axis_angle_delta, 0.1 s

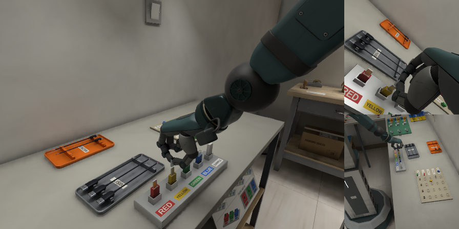R 29 -459 78, 0 -10 -100, -11 -99 10, 0, tips 18 37 106, 19 52 108, 7 45 64. Base. Camera 326 -245 328, -75 -56 -35, -61 79 5

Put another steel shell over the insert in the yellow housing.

position: 0.0 0.0 -0.2; rotation: -0.80 -0.19 0.57 0.1; thumb: 0.0 0.3 -0.1; index: 0.1 -0.4 -0.2; middle: 0.0 0.0 0.0
base: 0.0 0.0 0.0
